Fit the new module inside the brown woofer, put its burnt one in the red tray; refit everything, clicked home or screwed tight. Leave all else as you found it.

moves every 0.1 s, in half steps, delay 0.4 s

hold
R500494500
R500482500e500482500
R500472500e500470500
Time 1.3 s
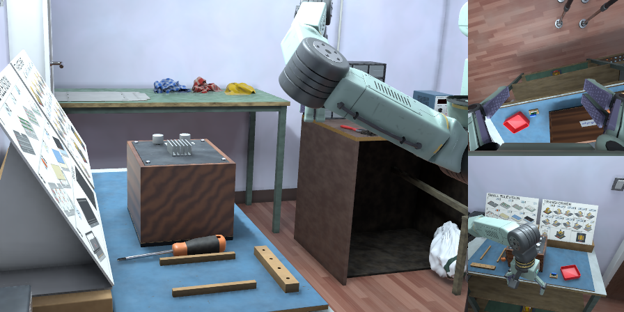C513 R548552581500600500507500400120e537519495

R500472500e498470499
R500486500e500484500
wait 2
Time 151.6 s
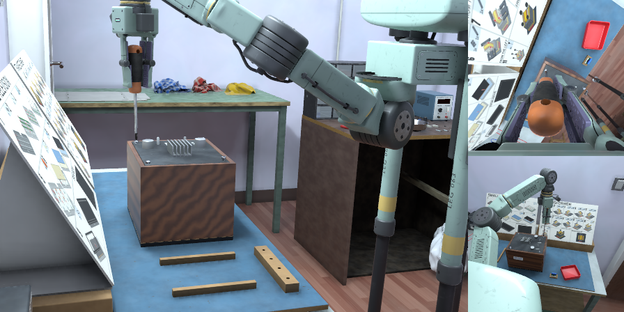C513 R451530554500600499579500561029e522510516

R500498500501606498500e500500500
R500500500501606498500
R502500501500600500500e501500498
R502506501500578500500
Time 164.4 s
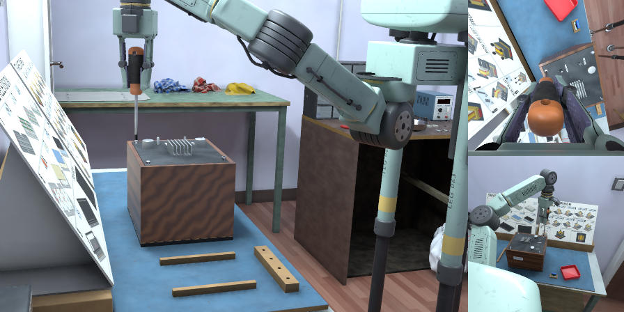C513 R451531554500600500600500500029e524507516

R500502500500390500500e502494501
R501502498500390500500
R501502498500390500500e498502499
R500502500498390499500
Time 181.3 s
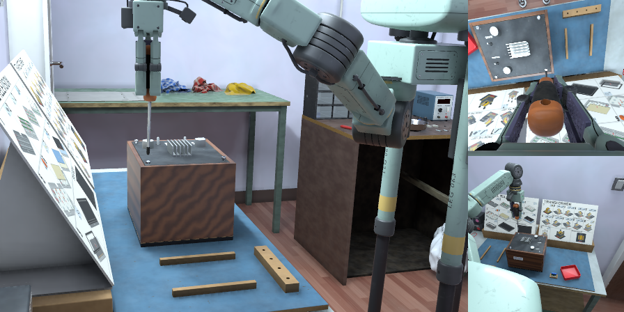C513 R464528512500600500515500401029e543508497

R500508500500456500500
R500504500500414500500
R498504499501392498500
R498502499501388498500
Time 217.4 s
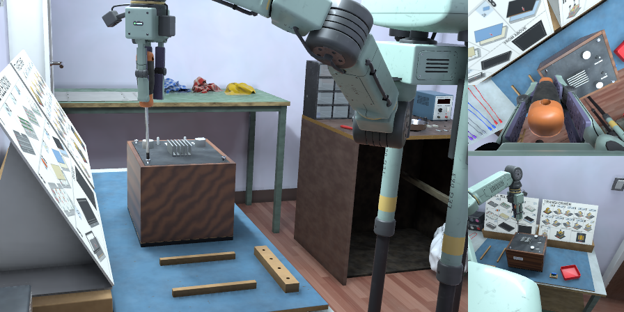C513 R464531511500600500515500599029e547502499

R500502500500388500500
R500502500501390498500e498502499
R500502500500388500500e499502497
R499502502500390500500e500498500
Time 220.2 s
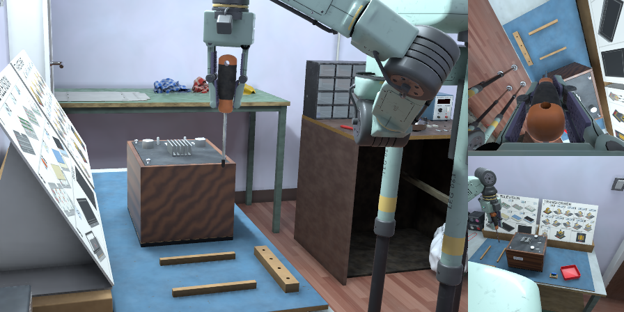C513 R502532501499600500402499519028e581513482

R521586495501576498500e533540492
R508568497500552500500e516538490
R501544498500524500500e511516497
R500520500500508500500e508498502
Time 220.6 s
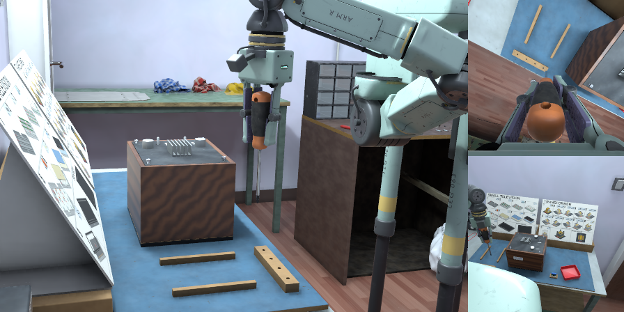C513 R517549497500600500435500576028e601517481

hold
hold
hold
R502510501
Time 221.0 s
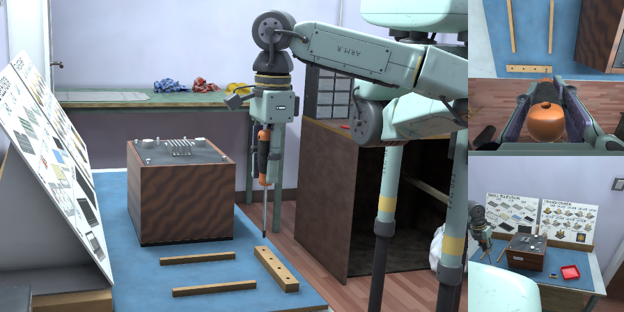C513 R520564497500600500469500595028e606523480

R502520501
R502518501
R500512500
R500516500
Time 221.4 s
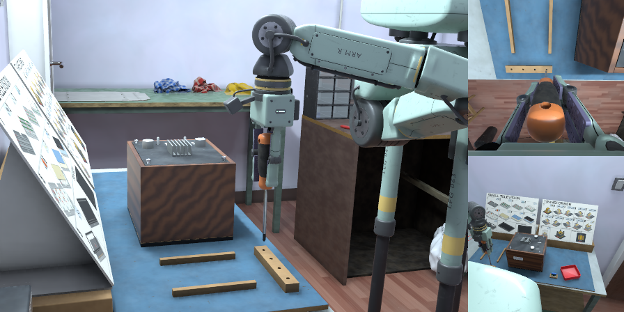C513 R520565497500600500470500595028e607523480

R499520502
R499514502
R500506500
hold
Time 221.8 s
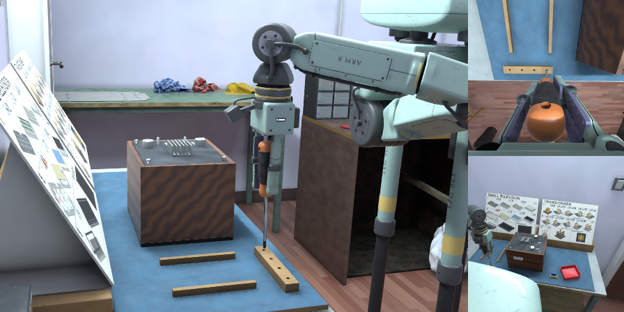C513 R520569497500600500470500595028e607525480

hold
R501506498
R501512498
R500510500
hold
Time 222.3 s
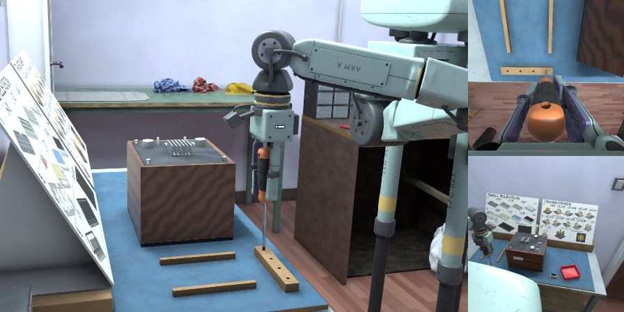C513 R520571497500600500470500595028e607526480

hold
hold
R500500500500500500522
hold
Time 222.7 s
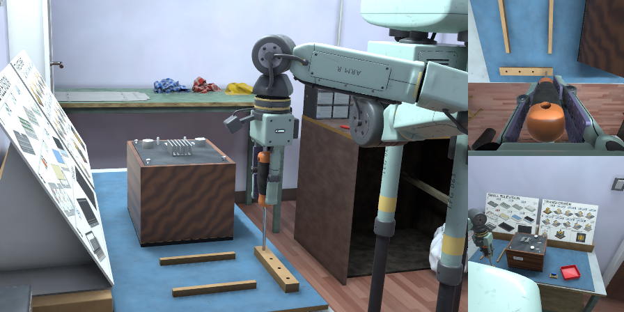C513 R520573497500600500470500595028e608527479

hold
hold
hold
hold
hold
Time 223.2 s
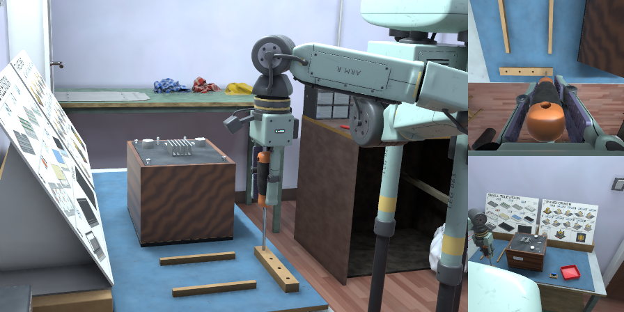C513 R520573497500600500470500595033e608527479

hold
R500480500500500500504
R500456500
R500430500500502500500
R500414500500506500500
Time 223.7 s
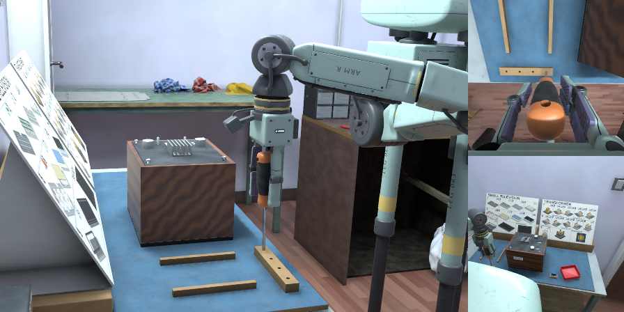C513 R520573497500600500470500595052e608527479

R495402504500526500500
R488400510500548500500
R473412522500558500500
R457430536500560500500
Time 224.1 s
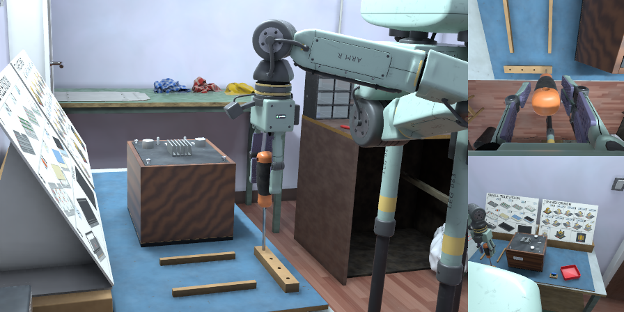C513 R520562497500600500471500596056e606521481

R439454552500562500500
R428478562500560500500
R421496565498560499500
R420504567500562500500
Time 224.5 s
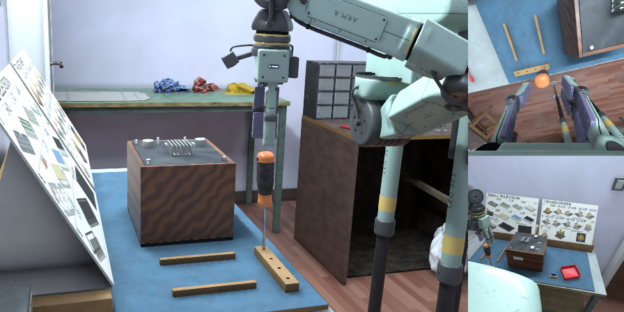C513 R518544499499600500499500600056e600516481

R417508570500564500500e404492516
R420512567500560500500e417482525
R422518568502562501500e415494526
R423526566501562503500
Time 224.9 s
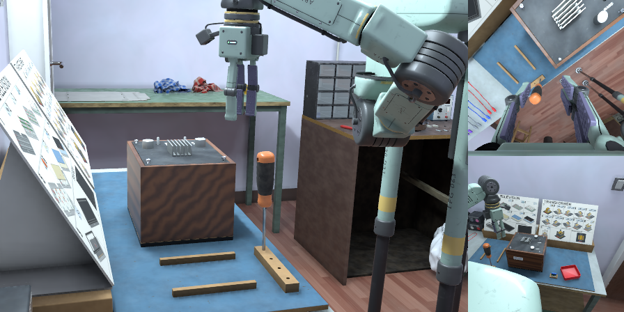C513 R501538514500600500548500588056e574514482

R434538554501556503500
R450546540499548502500
R473542522502532501500
R491534509502516501500
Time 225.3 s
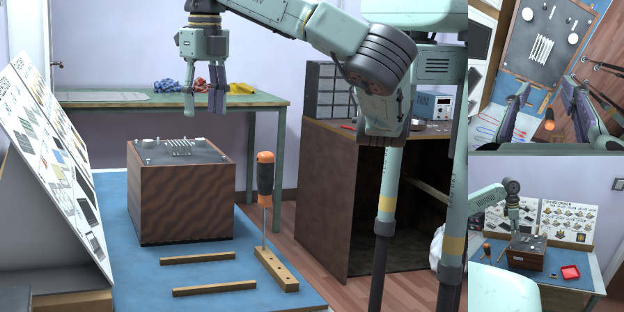C513 R485540528501600500582499557056e555513488

R500518500
R501506498
hold
hold
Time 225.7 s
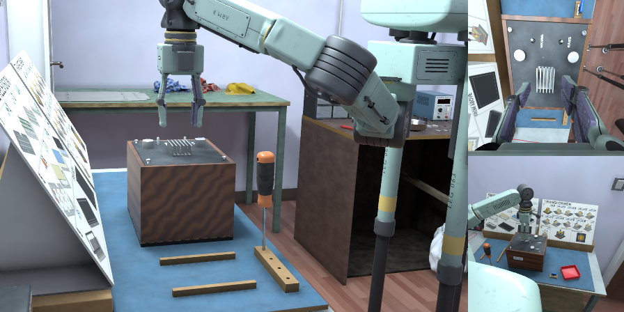C513 R476549536501600501595499530056e547519489

R500522500
R499542502
R499548502
R500540500
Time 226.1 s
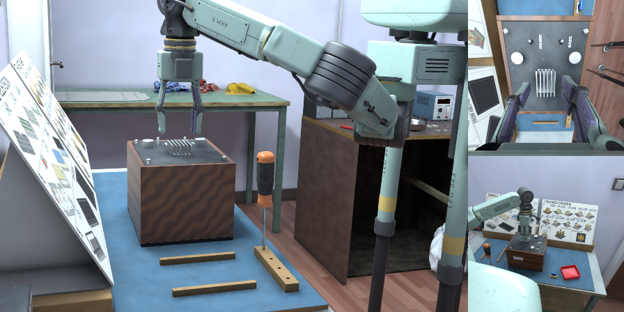C513 R476551536500600501596500529056e547519489

R501522498
R501508498
R500500500
hold
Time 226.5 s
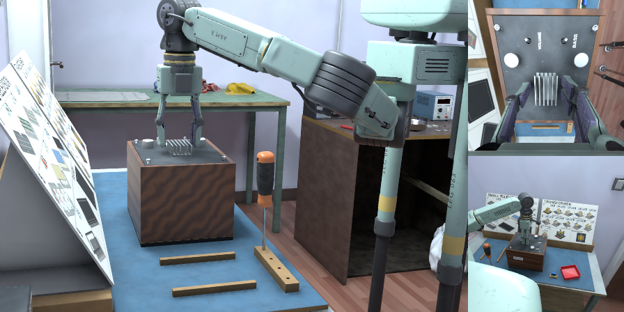C513 R476560536500600501596500529056e548523487

R500500500500500500460
R500500500500500500460
R500500500500500500460
R500500500500500500460
R500500500500500500460
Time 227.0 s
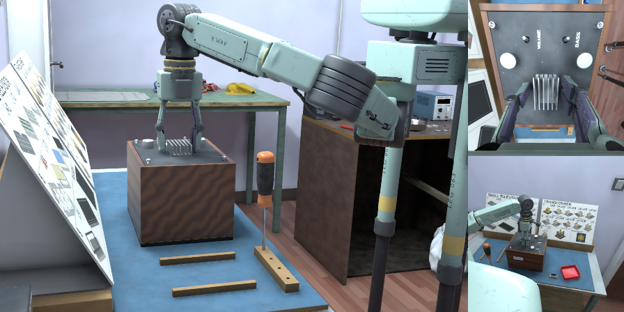C513 R476561536500600501596500529055e548524487

R500500500500500500490
R500500500500500500490
R500500500500500500490
hold
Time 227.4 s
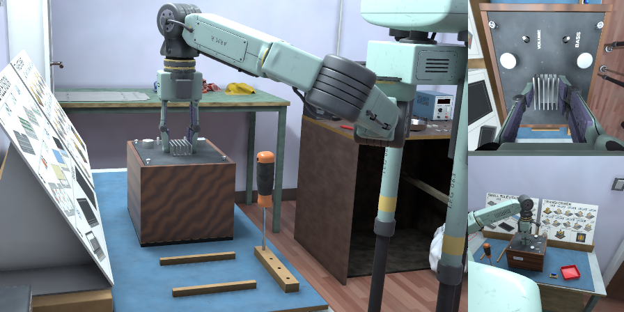C513 R476561536500600501596500529040e548524487

hold
hold
hold
R500490500
